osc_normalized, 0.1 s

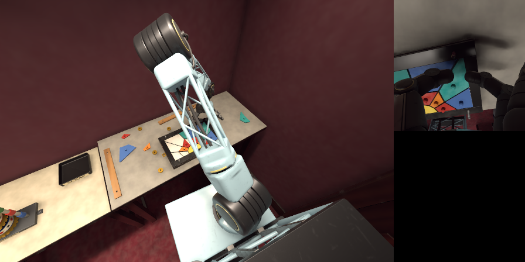R 641 -158 921, 0 -1 -100, -14 -99 1, 18, tips 0 -22 158, 30 122 159, 0 20 160, -30 125 156. Base. Head -24 52. Camera 9 173 1705, 57 -25 -79, -40 -92 0

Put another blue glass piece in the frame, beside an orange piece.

[0.141, -0.095, 0.004, 0.000, 0.000, -0.144, 0.77, 0.000, 0.000, 0.000, 0.000, 0.005, -0.006, 0.000, 0.000, 0.000, 0.000, 0.000, 0.000, 0.000, 0.000, 0.000, 0.000, 0.000]
